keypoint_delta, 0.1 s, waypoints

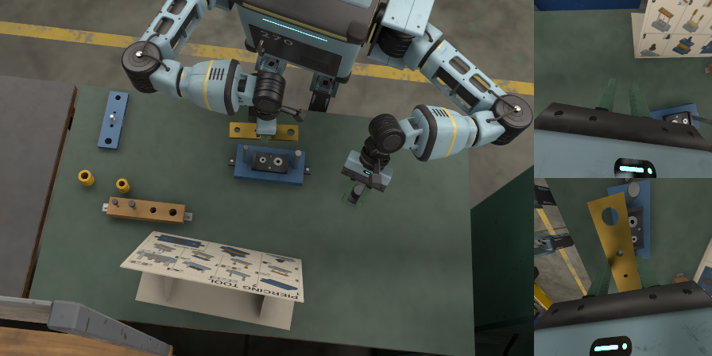R 65 1311 615, 0 100 0, -2 0 -100, 44. L 284 1283 413, -25 82 -52, -90 0 43, 25. Base. Camera 2349, 5 94 34, 100 -5 0

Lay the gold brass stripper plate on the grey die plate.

R551513506505500490498499510 L501500500499500501498500500 B500500500
